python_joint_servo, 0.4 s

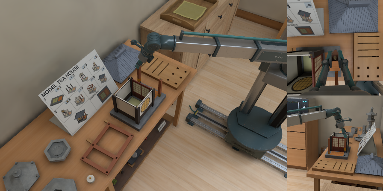R joints 53 98 194 194 -14 -78 37, 556 -764 215, 0 -41 -91, -100 -1 0, 15. Torso joints 573. Base. Camera 1373 -176 1182, -52 -35 -78, -56 83 0
arm.servo_j([0.925, 1.711, 0.194, 0.194, -0.253, -1.367, 0.648])
arm.gripper.move(0.015)
torso.move(0.573)
base.move(0.000, 0.000, 0.000)

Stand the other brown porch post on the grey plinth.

arm.servo_j([0.925, 1.681, 0.192, 0.192, -0.254, -1.338, 0.655])
arm.gripper.move(0.000)
